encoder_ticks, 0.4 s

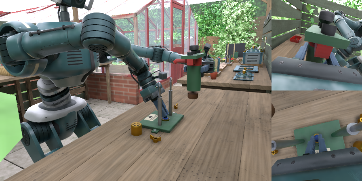R joints 98 -7 -113 98 -116 74 113, 427 97 840, 51 0 -86, 0 -100 0, 12. L joints 69 56 -76 76 -8 72 -97, 515 189 1005, -2 -100 1, -100 2 -1, 54. Torso joints 332. Base. Camera 711 -589 1118, -50 83 -24, 86 51 -4
3168,1972,757,3159,729,2889,3332,12,2828,2682,1187,2907,1954,2869,940,54,332,0,0,2048

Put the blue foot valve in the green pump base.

3169,1973,758,3161,731,2890,3333,28,2828,2684,1190,2912,1959,2867,940,44,333,0,0,2048
